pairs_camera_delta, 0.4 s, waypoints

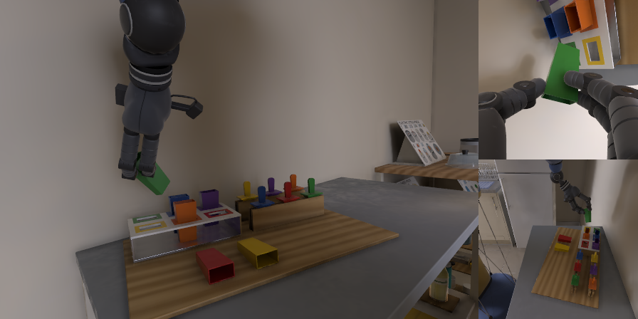R -186 -3 510, -29 66 69, -1 72 -69, 30, tips 0 -27 176, 15 17 175, -15 34 178. Camera 256, -5 -99 -11

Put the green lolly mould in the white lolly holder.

position x=-25 y=+22 z=+67 rotation rx=-13.5 ry=+28.4 rz=+34.8 grip=-15 thumb thumb_x=+0 thumb_y=+11 thumb_z=-4 index index_x=+0 index_y=+0 index_z=+0 middle middle_x=+0 middle_y=-17 middle_z=-4
